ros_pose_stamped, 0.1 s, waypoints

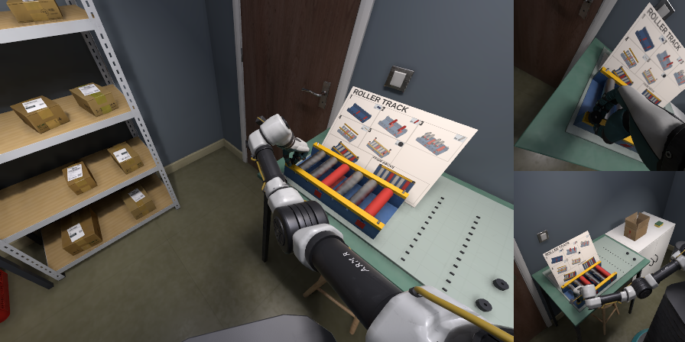R 644 -275 94, -1 0 -100, 42 -91 0, 15, tips 8 32 123, 24 65 125, 6 58 123, -10 43 56, -22 42 51. Base. Camera 71 -20 653, 69 -14 -71, -20 -98 0
pose: {position: {x: 0.6444, y: -0.2753, z: 0.0937}, orientation: {x: 0.977, y: 0.214, z: -0.004, w: 0.001}}
gripper: {position: 0.0151}
thumb: {thumb_x: 0.0084, thumb_y: 0.0317, thumb_z: 0.1229}
index: {index_x: 0.0240, index_y: 0.0653, index_z: 0.1254}
middle: {middle_x: 0.0058, middle_y: 0.0583, middle_z: 0.1231}
ring: {ring_x: -0.0098, ring_y: 0.0428, ring_z: 0.0561}
little: {little_x: -0.0220, little_y: 0.0420, little_z: 0.0506}
base: {forward: 0.0000, left: 0.0000, turn_left: 0.000}

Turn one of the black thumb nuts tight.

pose: {position: {x: 0.6480, y: -0.2723, z: 0.0952}, orientation: {x: 0.975, y: 0.222, z: -0.001, w: -0.001}}
gripper: {position: 0.0350}
thumb: {thumb_x: 0.0128, thumb_y: 0.0177, thumb_z: 0.1239}
index: {index_x: 0.0240, index_y: 0.0783, index_z: 0.1253}
middle: {middle_x: 0.0061, middle_y: 0.0741, middle_z: 0.1244}
ring: {ring_x: -0.0098, ring_y: 0.0408, ring_z: 0.0591}
little: {little_x: -0.0220, little_y: 0.0400, little_z: 0.0546}
base: {forward: 0.0003, left: 0.0003, turn_left: 0.000}
